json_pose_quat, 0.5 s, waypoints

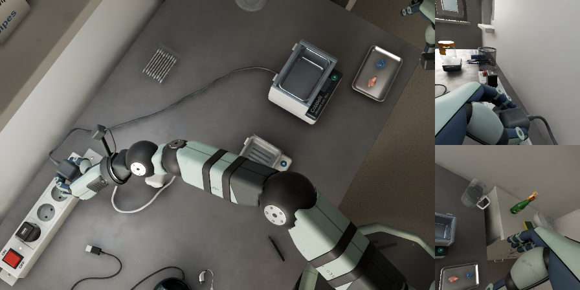R 559 60 292, 0 0 -100, 100 0 0, 81, tips 13 -10 103, 18 89 104, 3 90 105, -11 90 102. L 506 760 86, 57 57 -59, 73 -69 4, 30, tips 13 -15 104, 19 -57 105, 6 -58 105, -9 -37 47. Camera 258 506 1037, 24 -7 -97, -23 -97 1
{"right": {"position": [0.559, 0.060, 0.292], "rotation": [0.000, 0.707, 0.707, -0.001], "gripper": 0.081, "thumb": [0.013, -0.010, 0.103], "index": [0.018, 0.089, 0.104], "middle": [0.003, 0.090, 0.105], "ring": [-0.011, 0.090, 0.102]}, "left": {"position": [0.506, 0.760, 0.086], "rotation": [0.163, -0.815, -0.361, -0.424], "gripper": 0.030, "thumb": [0.013, -0.015, 0.104], "index": [0.019, -0.057, 0.105], "middle": [0.006, -0.058, 0.105], "ring": [-0.009, -0.037, 0.047]}}

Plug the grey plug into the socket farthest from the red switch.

{"right": {"rotation": [0.000, 0.707, 0.707, 0.000]}, "left": {"position": [0.506, 0.760, 0.073], "rotation": [0.163, -0.814, -0.361, -0.424], "gripper": 0.015, "thumb": [0.017, -0.050, 0.091], "index": [0.017, -0.038, 0.098], "middle": [0.004, -0.040, 0.098]}}
